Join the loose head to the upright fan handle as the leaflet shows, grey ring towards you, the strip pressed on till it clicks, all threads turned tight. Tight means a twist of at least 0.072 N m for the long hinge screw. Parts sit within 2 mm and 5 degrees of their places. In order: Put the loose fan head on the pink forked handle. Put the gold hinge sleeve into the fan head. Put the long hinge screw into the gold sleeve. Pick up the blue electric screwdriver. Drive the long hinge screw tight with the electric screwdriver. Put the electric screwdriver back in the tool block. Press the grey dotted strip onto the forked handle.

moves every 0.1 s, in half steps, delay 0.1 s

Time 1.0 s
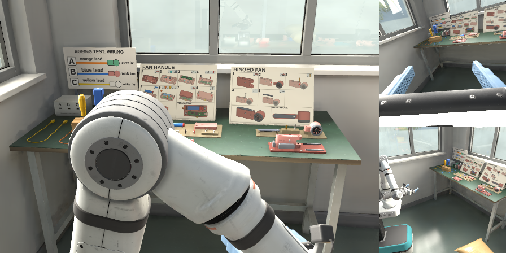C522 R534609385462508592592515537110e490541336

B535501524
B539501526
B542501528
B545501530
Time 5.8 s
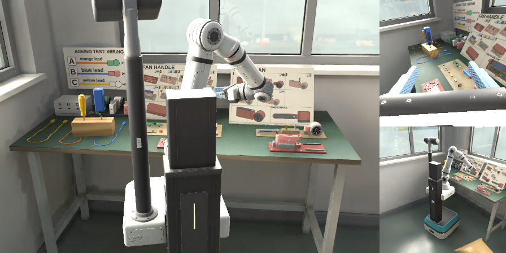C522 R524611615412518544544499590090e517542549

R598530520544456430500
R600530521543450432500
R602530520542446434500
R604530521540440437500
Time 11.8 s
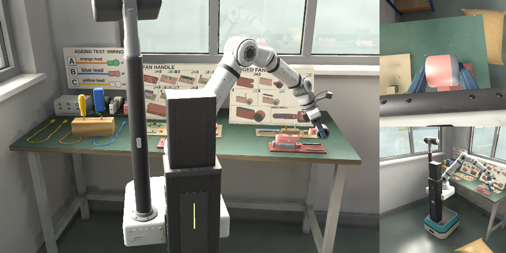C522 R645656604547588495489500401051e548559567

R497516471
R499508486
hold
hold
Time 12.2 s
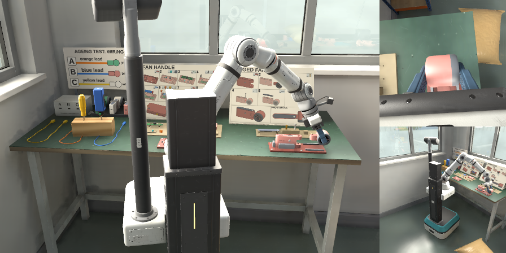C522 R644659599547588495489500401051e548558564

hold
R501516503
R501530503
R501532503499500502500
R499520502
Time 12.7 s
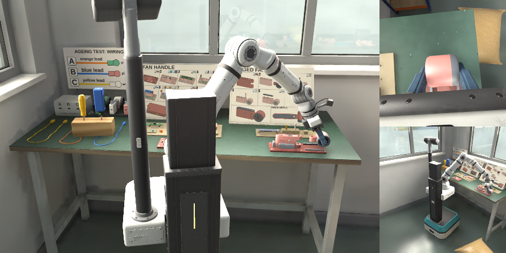C522 R644662599547588495489500401051e550559565

R491510500
R482504500
R474500502
R471500503
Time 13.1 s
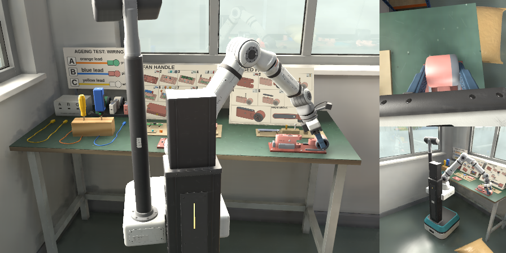C522 R643665599546589495489500401051e550559565

R473500504
R478500502
R488500501
R496500500
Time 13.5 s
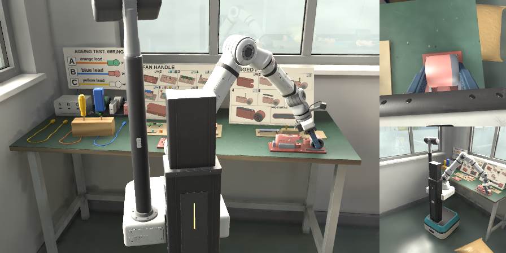C522 R637665600546589495489500401051e547557565

hold
hold
R497500501
R493500501
R490500502
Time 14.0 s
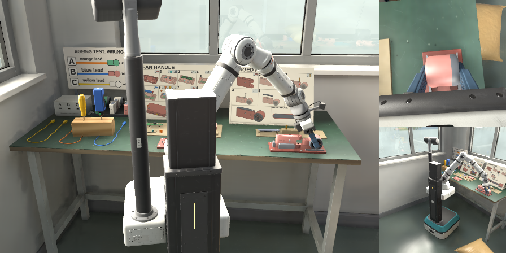C522 R637665600546589495489500401051e546557565

R488500501
R488500501
R488500501
R488500501
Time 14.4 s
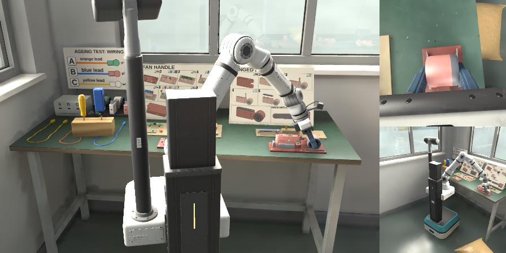C522 R635665600546589495489500401051e545556565

R488500501
R487500502
R487500502
R488500501
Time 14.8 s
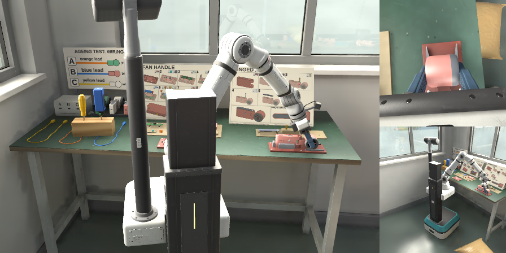C522 R632665600546589495489500401051e544555565

R488500501
R490500502500500500510
hold
hold
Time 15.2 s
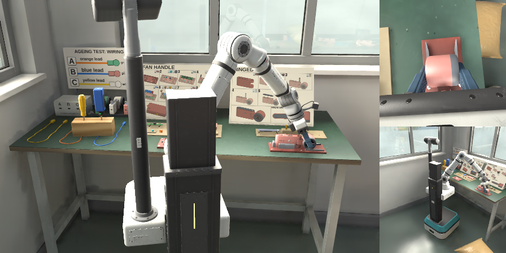C522 R630665601546588495489500401053e542555565

hold
hold
hold
R500480500
R500458500
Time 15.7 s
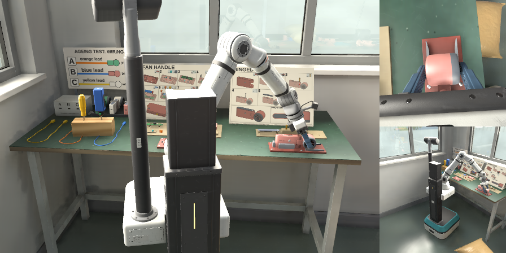C522 R630665601546589494489500401061e542555565

R500424500
R499408506500498500465
R489420537500494500500
R477452574500490500500
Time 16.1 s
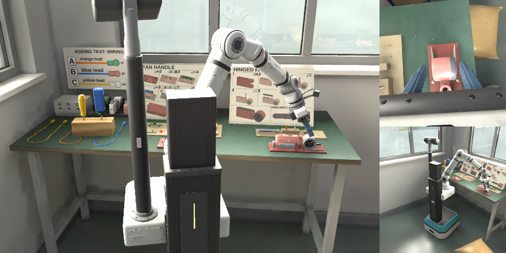C522 R630652601546588495489500401061e537551561

R466492602499488502500
R463514614501486503500
R463526614501484503500
R465524610502484501500
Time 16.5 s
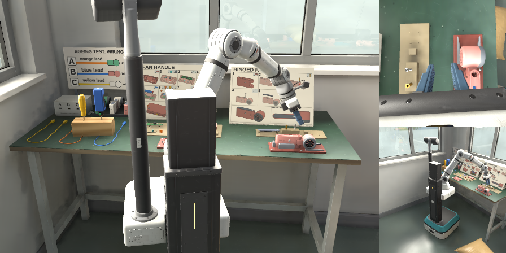C522 R623648622546589499499500400027e535552567

R468520591502488501500
R474518575502490501500
R482512551499492502500
R489508535
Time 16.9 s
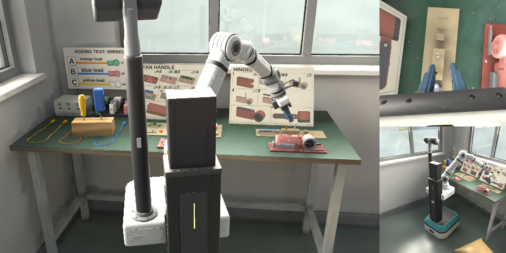C522 R617652640545589503507500400026e535556577

R493502517
hold
R500500500
hold
hold
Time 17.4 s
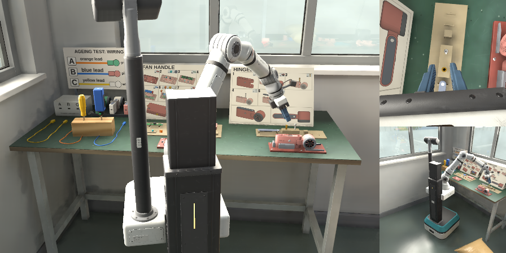C522 R616653643544590503508499400026e536558579

R501518498502498501496
R502534496
R502540496
R501530498
R500516500
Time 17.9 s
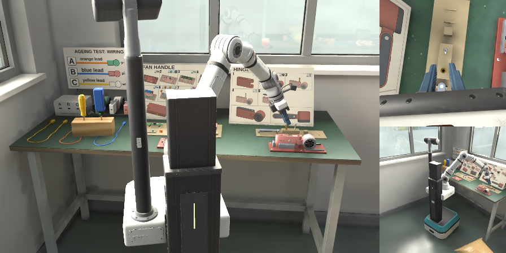C522 R616658642544590504509500400022e537559580

R500506500
R500500500
R500500500500500500486
R500500500
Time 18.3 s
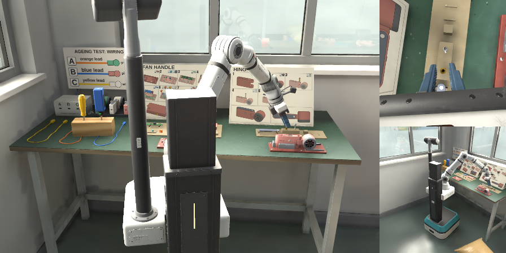C522 R616660642544590504509500400022e538560581

hold
hold
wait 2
R500478500
R502454496
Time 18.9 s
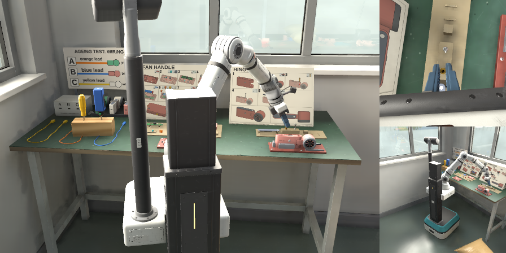C522 R616661642544590504509500400010e538560581

R501426485
R504418466
R509434428
R511464393
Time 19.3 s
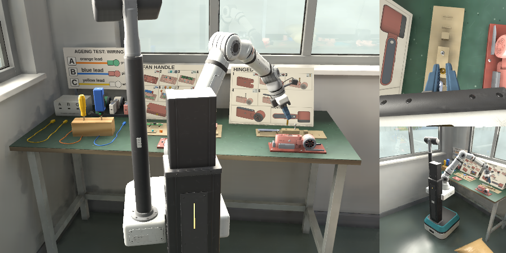C522 R617648639544590504509500400010e534555576

R513490373
R511502377
R509508392
R508506412
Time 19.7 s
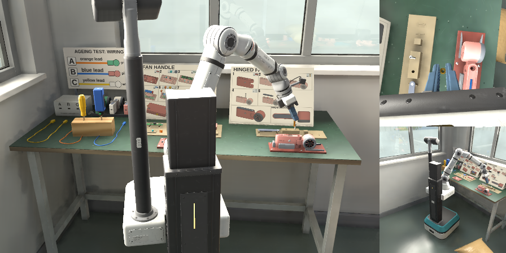C522 R619644617544590505509501400010e530548562

R506504438
R503504461
R503502481
hold
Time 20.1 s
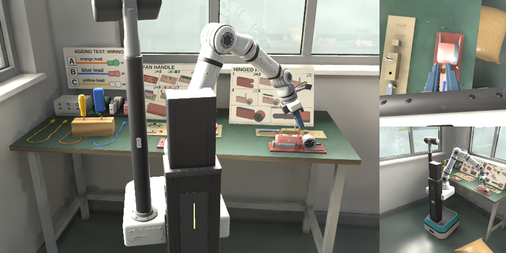C522 R620645603544590505509501400010e528546556

hold
hold
hold
R497504501
R497508501
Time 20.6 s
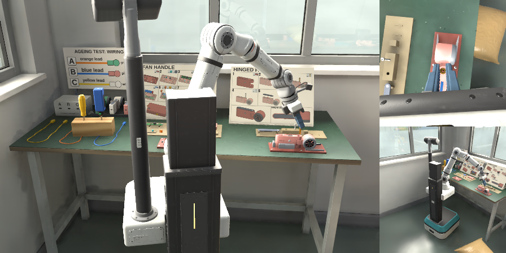C522 R620645602544590504509500400010e528546555

R497512501
R499510502
R499510502
R500510500
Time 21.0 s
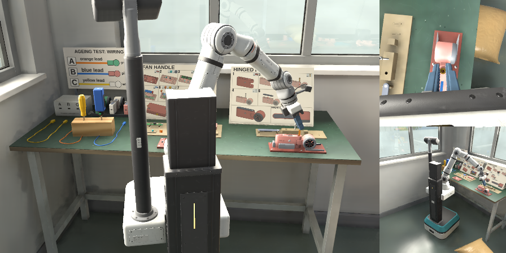C522 R619647602544590504509500400010e528546556

R500512500
R500512500
R498512499
R498512499
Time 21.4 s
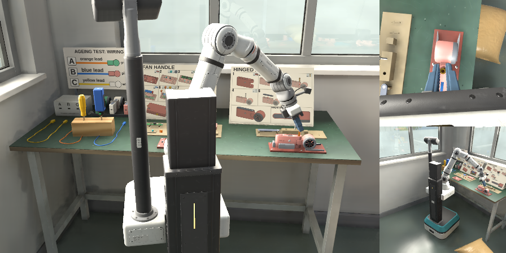C522 R619650602544590504509500400010e529547557

R500510500
R500510500
R500512500
R500512500
